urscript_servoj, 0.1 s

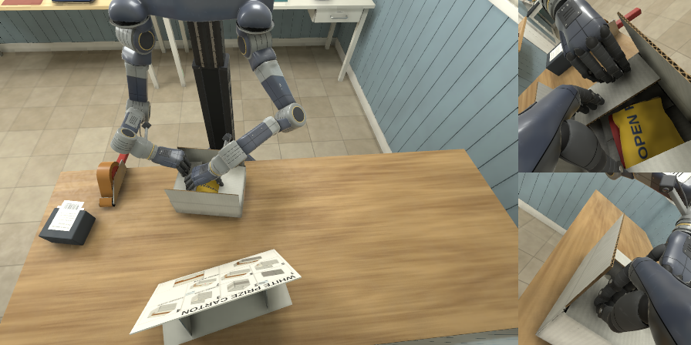R joints 33 24 -44 93 67 -92 -66, 418 -47 920, 0 25 -97, 0 97 25, 0, tips 14 44 122, 20 50 125, 4 49 125, -13 51 122, -28 53 109. L joints 31 56 -71 78 81 -76 -54, 489 47 926, 0 0 -100, 0 100 0, 96, tips 16 9 124, 21 -105 124, 4 -107 125, -12 -107 122, -28 -103 103. Torso joints 631. Base. Camera 958 232 1745, -54 1 -84, -3 100 3
servoj([0.5818, 0.4243, -0.7651, 1.6182, 1.1733, -1.6001, -1.1541]) # right
rq_move(255) # right
set_thumb([0.014, 0.044, 0.122]) # right
set_index([0.020, 0.050, 0.125]) # right
set_middle([0.004, 0.049, 0.125]) # right
set_ring([-0.013, 0.051, 0.122]) # right
set_little([-0.028, 0.053, 0.109]) # right
servoj([0.5454, 0.9707, -1.2333, 1.3636, 1.4155, -1.3255, -0.9348]) # left
rq_move(0) # left
set_thumb([0.016, 0.009, 0.124]) # left
set_index([0.021, -0.105, 0.124]) # left
set_middle([0.004, -0.107, 0.125]) # left
set_ring([-0.012, -0.107, 0.122]) # left
set_little([-0.028, -0.103, 0.103]) # left
set_torso([0.631])
set_base([0.000, 0.000, 0.0000])

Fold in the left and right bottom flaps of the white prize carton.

servoj([0.5835, 0.4219, -0.7654, 1.6141, 1.1729, -1.5987, -1.1596]) # right
set_thumb([0.019, 0.070, 0.109]) # right
set_index([0.019, 0.034, 0.117]) # right
set_middle([0.004, 0.042, 0.121]) # right
set_ring([-0.013, 0.052, 0.122]) # right
servoj([0.5424, 0.9530, -1.2402, 1.3523, 1.4066, -1.3106, -0.9486]) # left
set_thumb([0.017, 0.004, 0.126]) # left
set_index([0.021, -0.106, 0.124]) # left
set_middle([0.004, -0.106, 0.125]) # left
set_little([-0.028, -0.104, 0.103]) # left
set_base([0.000, 0.000, 0.0001])
